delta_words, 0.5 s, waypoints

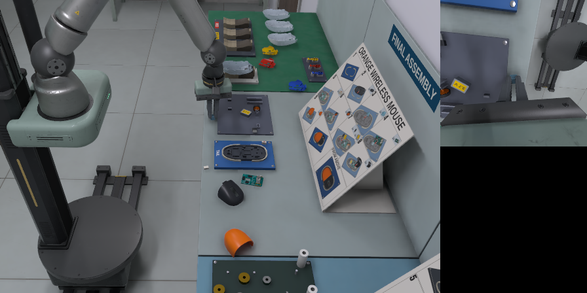R -5 825 1095, 0 100 0, -98 0 -19, 8. Base. Camera 1648, 2 66 75, 100 -2 0

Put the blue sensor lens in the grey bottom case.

R right 40 up 33 near 67 ccw 30 open 1 B500500500
